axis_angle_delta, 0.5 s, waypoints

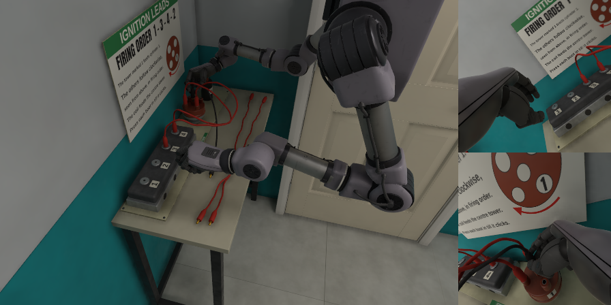R 604 -183 952, -10 83 -54, 99 12 1, 9, tips 13 33 124, 21 59 125, 5 57 125, -12 43 56, -28 40 51. L 380 271 1016, 58 0 -82, -82 0 -58, 28, tips 15 -25 124, 22 -68 125, 5 -68 125, -11 -40 66, -27 -38 59. Base. Camera 43 814 1647, 27 -68 -68, -93 -38 1

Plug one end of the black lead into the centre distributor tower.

right position: 0.0 0.1 -0.6; rotation: 0.66 0.76 0.00 1.0; gripper: 0.0; thumb: 0.4 2.0 -0.7; index: -0.1 -1.0 -0.4; middle: 0.0 -1.0 -0.5; ring: 0.0 0.0 0.0; little: 0.0 0.0 0.0
left gripper: 2.8; thumb: 0.0 0.0 0.0; index: 0.0 0.0 0.0; middle: 0.0 0.1 0.0; ring: 0.0 0.0 0.0; little: 0.0 0.0 0.0
base: 0.0 0.0 0.0
